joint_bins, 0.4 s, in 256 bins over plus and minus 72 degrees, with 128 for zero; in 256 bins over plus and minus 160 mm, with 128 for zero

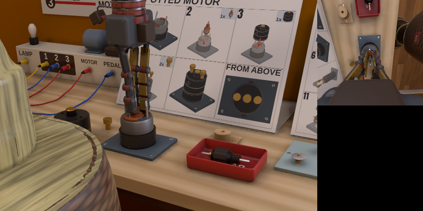R joints -6 0 41 112 0 28 96, 435 41 97, -1 0 -100, -100 1 1, 14. Torso joints 265. Camera -253 -459 411, 78 51 -36, 53 -85 -5

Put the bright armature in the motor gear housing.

128 128 128 128 127 128 128 52 128
